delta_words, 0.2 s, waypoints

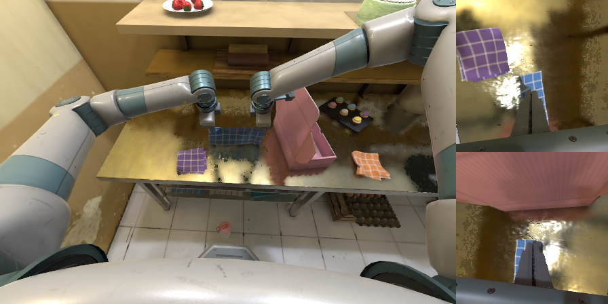R 150 526 502, 19 93 30, -4 31 -95, 2. L -70 528 509, 1 95 31, -3 -31 95, 2. Base. Head 3 54. Camera 672, 0 81 58, 100 0 0

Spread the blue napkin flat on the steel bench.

R right 1 down 24 near 25 tipnear 3 tipright 1 close 2 L left 3 down 24 near 24 tipnear 3 ccw 1 close 2 B500500500
